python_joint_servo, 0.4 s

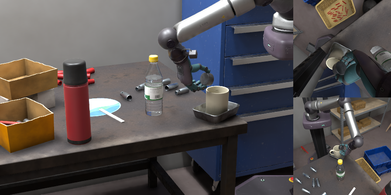R joints -57 74 -52 68 -140 -93 151, 419 219 165, -76 -56 -32, 26 19 -95, 41, tips 16 19 125, 21 77 126, 4 74 125, -13 69 122, -27 71 110. Torso joints 749. Camera 593 1969 737, 2 -94 -35, -100 -2 -1
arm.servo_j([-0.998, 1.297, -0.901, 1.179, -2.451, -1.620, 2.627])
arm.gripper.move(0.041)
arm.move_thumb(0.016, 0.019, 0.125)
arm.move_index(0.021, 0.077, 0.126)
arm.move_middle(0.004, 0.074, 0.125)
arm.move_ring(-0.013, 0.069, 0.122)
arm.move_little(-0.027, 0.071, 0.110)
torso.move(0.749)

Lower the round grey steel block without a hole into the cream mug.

arm.servo_j([-1.007, 1.307, -0.893, 1.188, -2.441, -1.617, 2.639])
arm.gripper.move(0.027)
arm.move_thumb(0.016, 0.034, 0.122)
arm.move_index(0.020, 0.066, 0.124)
arm.move_middle(0.004, 0.067, 0.123)
arm.move_little(-0.027, 0.072, 0.110)
